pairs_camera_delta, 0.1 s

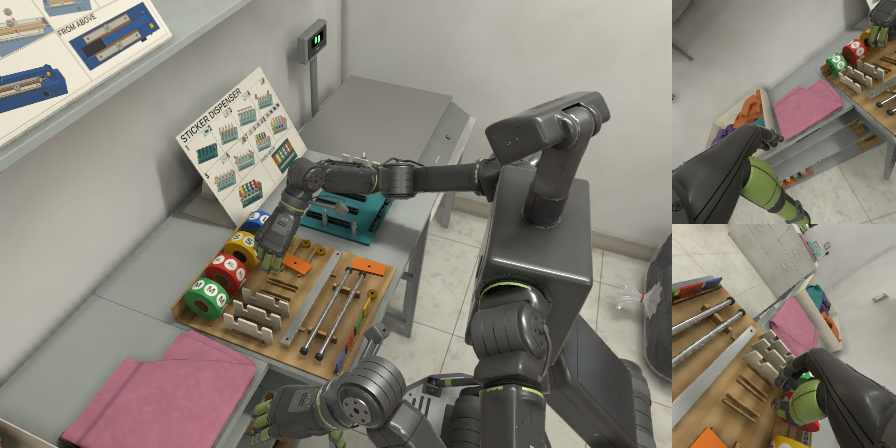R -138 92 1228, -24 65 73, -39 62 -68, 16, tips 15 32 125, 24 62 126, 7 63 126, -9 40 66, -21 39 59. L -50 310 802, 1 73 68, 95 20 -23, 96, tips 15 12 123, 21 -106 124, 4 -106 125, -13 -107 122, -28 -104 102. Base. Camera 1792, 0 -73 -68

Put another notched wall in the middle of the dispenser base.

R: position x=-20 y=+39 z=-25 rotation rx=+0.0 ry=+0.0 rz=+0.1 grip=-1 thumb thumb_x=+0 thumb_y=-1 thumb_z=+0 index index_x=+0 index_y=+0 index_z=+0 middle middle_x=+0 middle_y=+1 middle_z=+0 ring ring_x=+0 ring_y=+0 ring_z=+0 little little_x=+0 little_y=+0 little_z=+0 | L: position x=+0 y=+0 z=+0 rotation rx=+0.0 ry=+0.0 rz=+0.1 | base forward=+0 left=+0 turn_left=+0.0
